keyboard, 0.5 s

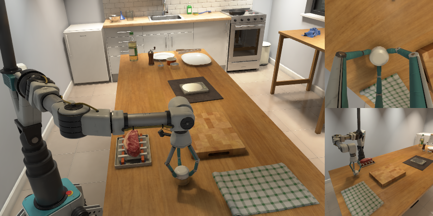R 46 733 816, 1 100 0, 81 -1 59, 54, tips 0 -33 198, 30 16 199, -29 18 199. Base. Camera 783, -2 47 88, 100 4 0

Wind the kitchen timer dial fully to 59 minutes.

> d1 r10 s1 q1 z2 thumb 0 -36 11 index 46 25 18 middle -45 28 18
